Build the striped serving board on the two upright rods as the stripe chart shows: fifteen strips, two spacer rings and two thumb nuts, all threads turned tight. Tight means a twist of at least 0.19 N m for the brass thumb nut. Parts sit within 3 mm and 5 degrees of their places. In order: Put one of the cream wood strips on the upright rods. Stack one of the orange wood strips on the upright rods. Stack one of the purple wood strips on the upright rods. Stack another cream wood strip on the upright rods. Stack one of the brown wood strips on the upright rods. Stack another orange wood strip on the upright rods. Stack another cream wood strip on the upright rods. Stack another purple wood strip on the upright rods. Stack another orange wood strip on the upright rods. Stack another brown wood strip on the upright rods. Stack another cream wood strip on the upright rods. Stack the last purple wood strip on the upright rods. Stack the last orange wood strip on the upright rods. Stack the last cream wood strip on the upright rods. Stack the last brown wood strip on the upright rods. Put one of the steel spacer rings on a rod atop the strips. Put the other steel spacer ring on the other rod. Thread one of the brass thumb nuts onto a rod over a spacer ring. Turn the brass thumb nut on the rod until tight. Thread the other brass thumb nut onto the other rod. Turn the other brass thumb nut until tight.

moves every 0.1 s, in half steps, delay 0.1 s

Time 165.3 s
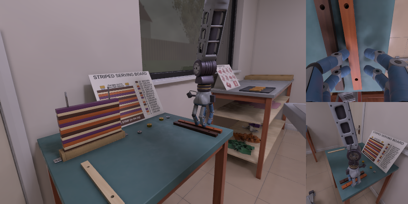C513 R557561418501600500574500567026t519479646i518521647m482521647r482479646e564410384

hold
hold
R498502498500492502500
R496506497500484502500
R498510498500488500500
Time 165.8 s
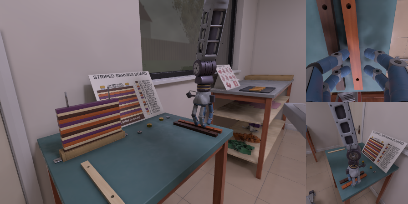C513 R557561417500600500572500569026t519479646i518521647m482521647r482479646e564410384

R498512500500494500500
R500514500
R500514500
hold
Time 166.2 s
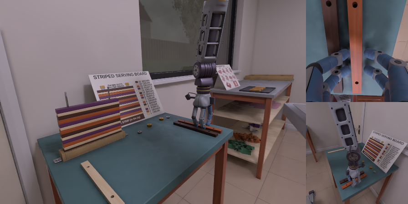C513 R556564417500600500568500573026t519479646i518521647m482521647r482479646e563413386

Rr500499501
R500502498
hold
Ri500498500m500498500r500500501
Rt500504501i500495500m500495500r500504500
Ri500495500r500505500
Rt500504500i500496500m500496500
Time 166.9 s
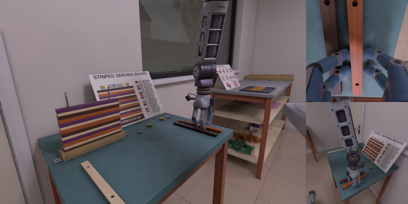C513 R556564417500600500568500573023t519480646i518519647m482519647r482480647e563413386

Rt500504498i500493497m500493497r500507497
Rt500513494i500480491m500480491r500520491
Rt500520490i500470484m500470484r500530484
Rt500521489i500469483m500468483r500531483
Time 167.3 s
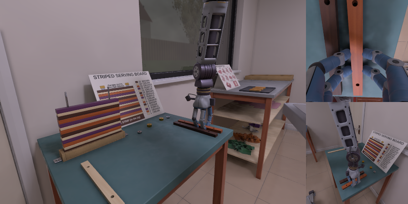C513 R556564417500600500568500573016t519484646i518516646m482516646r482484646e563413386

Rt500521490i500469484
Rr500531484
hold
R500496500
R498478500
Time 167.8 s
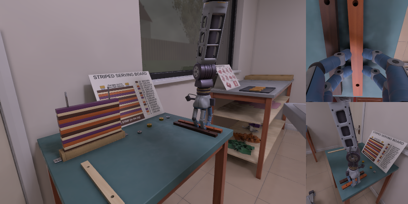C513 R556564417500600500568500573016t519484645i518516645m482516646r482484646e563413386

R494454499500498500500
R473434491500488500500
R449424482500476500500
R426428473500464500500
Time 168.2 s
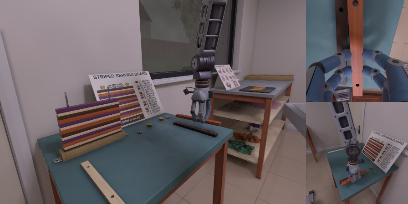C513 R552554416500600500564500577016t519484645i518516645m482516646r482484646e563406381

R413434469500458500500
R407438468500458500500
R407438468498458500500
R407440468498456500500
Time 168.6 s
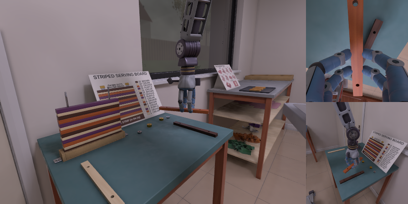C513 R534540409500600501538499592016t519484645i518516645m482516645r482484646e554395369

R407440468498456500500
R409438468500458500500
R407438468500458500500
R407438468498456500500
